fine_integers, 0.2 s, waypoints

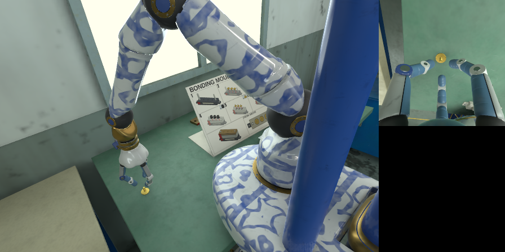R 395 281 878, 0 0 -100, -26 -96 0, 34, tips 0 -25 146, 22 13 146, -22 13 146. Base. Camera -137 398 1375, 72 -46 -52, -59 -79 -12
39502,28070,87827,31105,-4163,-24,3413,0,-2500,14629,2173,1252,14641,-2175,1255,14628,0,0,0

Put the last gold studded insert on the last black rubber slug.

39430,28373,86552,31112,-4157,-19,2905,0,-2200,14629,1873,1102,14641,-1875,1105,14628,7,13,-1
